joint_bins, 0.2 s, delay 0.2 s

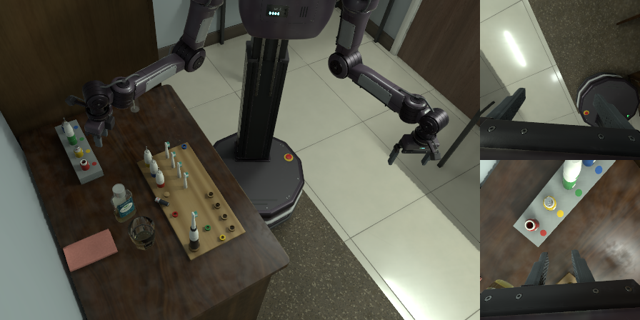R joints -1 12 43 92 27 -97 34, 313 -582 136, -3 -11 -99, -97 23 1, 37. L joints 0 0 37 96 1 -97 -38, 375 457 106, 0 0 -100, 0 -100 0, 110. Torso joints 842. Base. Camera 1217 -239 1256, -59 8 -80, 4 100 7

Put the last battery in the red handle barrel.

132 129 100 129 139 123 154 53 128 128 128 129 128 127 128 255 127 128 128 128
